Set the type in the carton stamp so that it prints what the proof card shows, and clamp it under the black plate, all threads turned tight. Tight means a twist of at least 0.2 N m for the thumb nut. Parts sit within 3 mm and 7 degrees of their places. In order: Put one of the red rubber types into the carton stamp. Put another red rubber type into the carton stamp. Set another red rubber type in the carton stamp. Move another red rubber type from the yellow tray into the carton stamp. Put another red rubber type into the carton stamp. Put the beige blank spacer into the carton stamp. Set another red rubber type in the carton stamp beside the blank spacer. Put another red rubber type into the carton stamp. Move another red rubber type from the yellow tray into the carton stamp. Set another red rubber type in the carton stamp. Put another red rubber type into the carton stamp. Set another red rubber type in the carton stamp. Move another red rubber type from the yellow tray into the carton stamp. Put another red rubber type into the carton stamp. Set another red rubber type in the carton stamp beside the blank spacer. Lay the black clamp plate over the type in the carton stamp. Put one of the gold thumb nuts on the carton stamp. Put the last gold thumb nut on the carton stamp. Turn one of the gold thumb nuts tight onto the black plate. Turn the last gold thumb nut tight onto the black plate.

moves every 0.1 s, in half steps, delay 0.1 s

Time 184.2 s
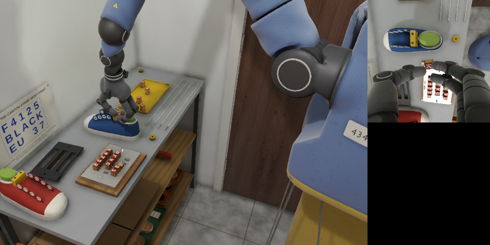C538 R442681484495599515592511462009t500483659i515516660m485514659e499499491

R483496378503508503500m500499500e443542486
R487500389503508501500e440534461
R489508399503508501500e441534452
R491526420503506501500
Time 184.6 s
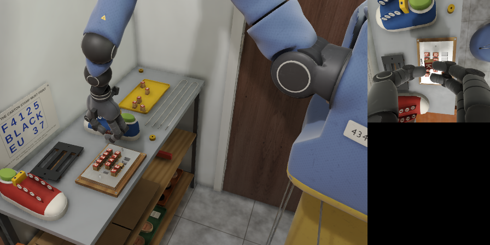C538 R437681458494598518589513456009t500483659i515516660m485513659e489505487

R492544441
R496558463500502500500m500501500
R500562478i500497499
R503548490
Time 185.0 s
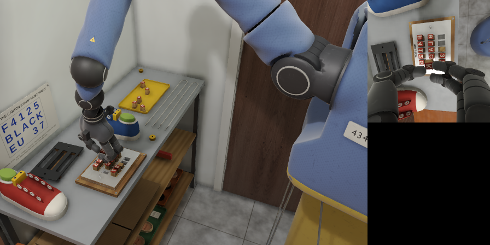C538 R435690444495598520587514454009t500483659i515516660m485513659e476515479

R503530497e474532495
R502510499
R504500499
hold
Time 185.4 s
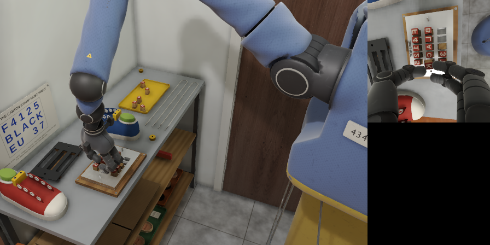C538 R435698443495598520587514453009t500483659i515516660m485514659e471521477

hold
hold
hold
R503498501
R503498503
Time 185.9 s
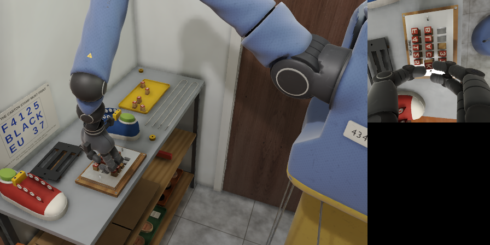C538 R435698443495598520587514453009t500483659i515516660m485514659e471521478

hold
hold
hold
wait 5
R501506497506504500500
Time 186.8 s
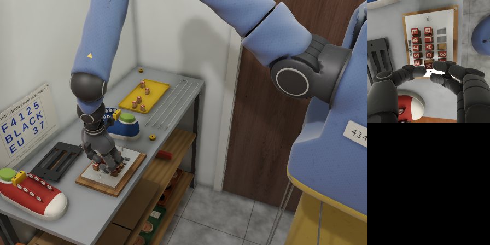C538 R435698443495598520587514453009t500483659i515516660m485514659e471521478

R499516496510508498500
R500520496
R502516499502502499500
R504510500
